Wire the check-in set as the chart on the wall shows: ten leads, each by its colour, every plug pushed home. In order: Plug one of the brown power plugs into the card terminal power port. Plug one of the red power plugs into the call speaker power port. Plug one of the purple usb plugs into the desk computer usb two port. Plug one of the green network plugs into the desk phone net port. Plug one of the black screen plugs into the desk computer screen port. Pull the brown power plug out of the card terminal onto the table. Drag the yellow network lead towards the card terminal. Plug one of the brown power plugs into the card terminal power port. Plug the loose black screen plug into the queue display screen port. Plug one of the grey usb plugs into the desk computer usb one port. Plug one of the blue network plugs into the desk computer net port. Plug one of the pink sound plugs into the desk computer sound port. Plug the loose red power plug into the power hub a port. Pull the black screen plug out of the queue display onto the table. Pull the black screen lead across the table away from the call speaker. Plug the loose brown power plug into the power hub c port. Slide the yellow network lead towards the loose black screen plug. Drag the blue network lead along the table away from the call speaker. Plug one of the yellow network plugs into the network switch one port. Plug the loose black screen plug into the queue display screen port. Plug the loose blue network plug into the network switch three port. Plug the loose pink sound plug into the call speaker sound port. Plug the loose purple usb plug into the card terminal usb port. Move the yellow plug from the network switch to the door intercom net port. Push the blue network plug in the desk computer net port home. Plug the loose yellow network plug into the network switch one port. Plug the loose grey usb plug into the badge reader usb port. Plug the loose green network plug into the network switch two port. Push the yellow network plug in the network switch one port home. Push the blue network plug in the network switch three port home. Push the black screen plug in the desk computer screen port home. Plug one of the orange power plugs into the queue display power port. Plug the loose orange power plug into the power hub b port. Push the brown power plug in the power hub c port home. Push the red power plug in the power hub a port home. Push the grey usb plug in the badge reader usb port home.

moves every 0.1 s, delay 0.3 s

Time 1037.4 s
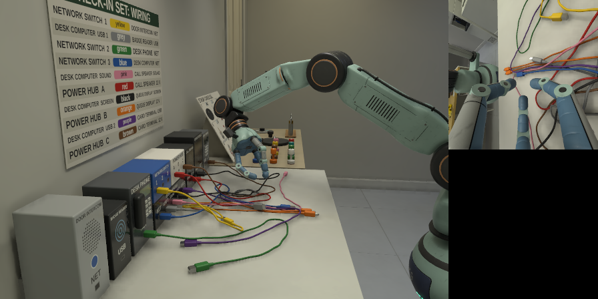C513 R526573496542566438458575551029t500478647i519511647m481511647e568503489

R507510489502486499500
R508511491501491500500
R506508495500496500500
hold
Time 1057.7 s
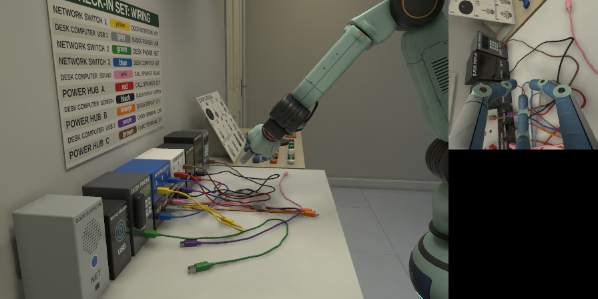C513 R524565520478559578516581443024t500480647i517510646m483510646e600469460

R530515540500524500500
R526515536501522500500
R521515530501519500500
R516515524501515499500
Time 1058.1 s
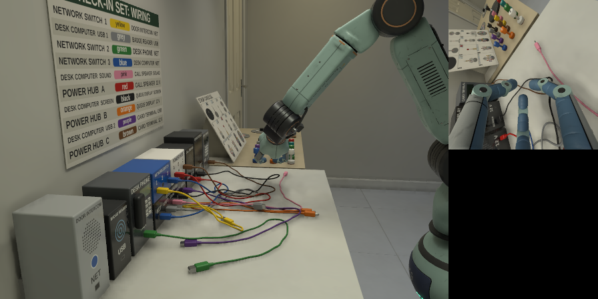C513 R538571536505559580496581441024t500480647i517510646m483510646e592473466

R512514519501510499500
R508512513500505500500
R504507506
hold
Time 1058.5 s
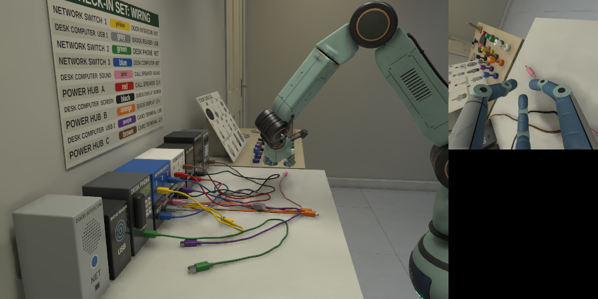C513 R548578548526559577482581444024t500480647i517510646m483510646e585479473

R500500500
hold
R500501502
R502508507
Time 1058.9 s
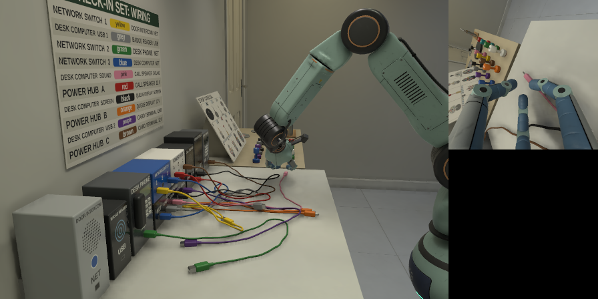C513 R549580551528559576480581445024t500480647i517510646m483510646e584480474

R503514511500501500500
R504516512
R504514511
R503511509
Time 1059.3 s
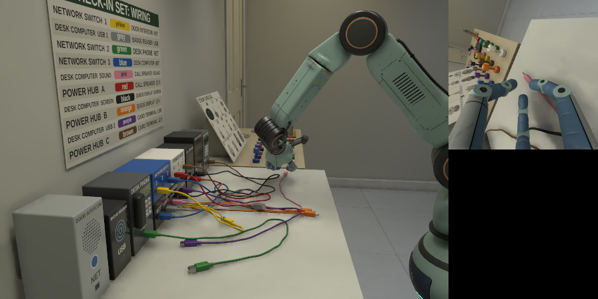C513 R550583553528559576480581445024t500480647i517510646m483510646e582482476

R503508508500500501500
R502505506
R501503504t500506500i496497500m504498500
R501503502
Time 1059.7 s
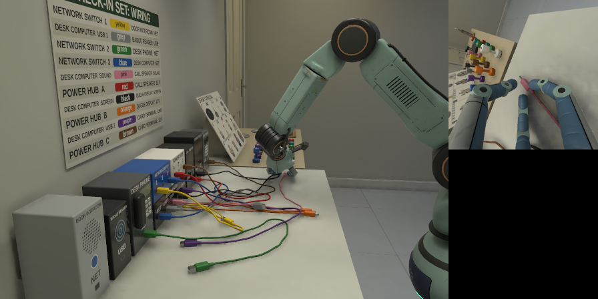C513 R552588558528559576479581445024t500480647i517510646m483510646e580485479

R500504501t500506500i496497500m504498500
R500504500t500506500i496497500m504498500
R500504500t500505500i496498500m504498500
R500505500t500506500i500502500m500502500
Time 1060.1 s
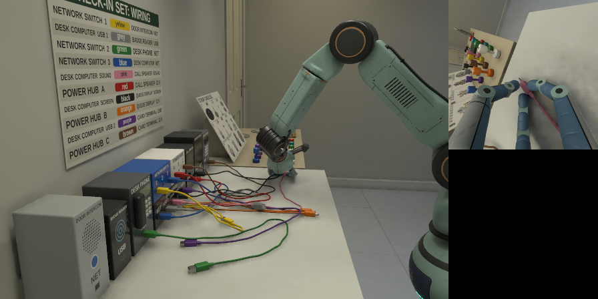C513 R552590559528559576479581445015t500486647i514507646m486507646e580486480

R500505500t500506500
R500505501t500502499i497502500m503502500
Rt500506496i490499497m509499497
Rt500511493i484495493m515496493
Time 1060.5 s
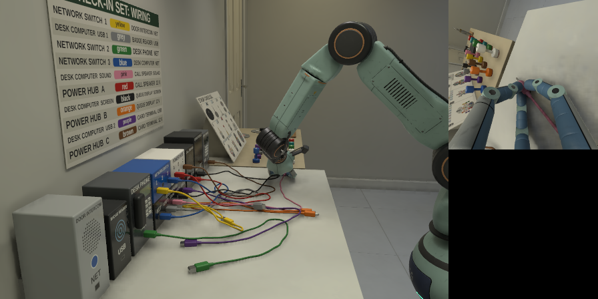C513 R552591559528559576479581445008t500491648i513503646m487503646e579486480

R501505501t500514492i482495491m517495491
hold
hold
R500500501
R499494500
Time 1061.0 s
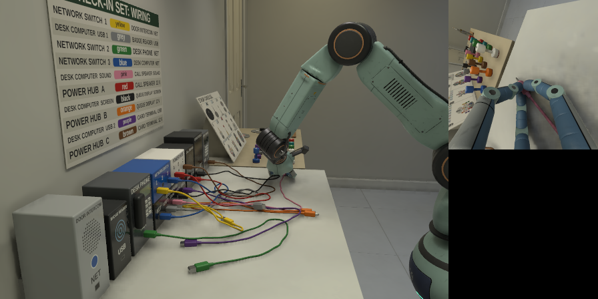C513 R552591559528558576479581445005t500491646i511502646m489502645e579487480

R497485497
R493477493499499500500t500509495i482493490m517494491
R486476488496493501500t500508495i482493489m517493490
R478479483492487502500m518493490
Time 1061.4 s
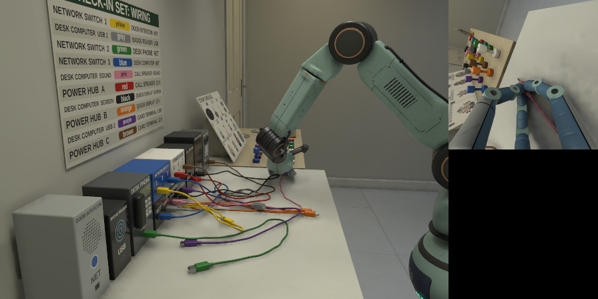C513 R551588558528559576479581445004t500495645i511504646m489504646e580485479

R471484479489480503500
R466487476488475504500
R465490474488473503500
R465491474490471503500
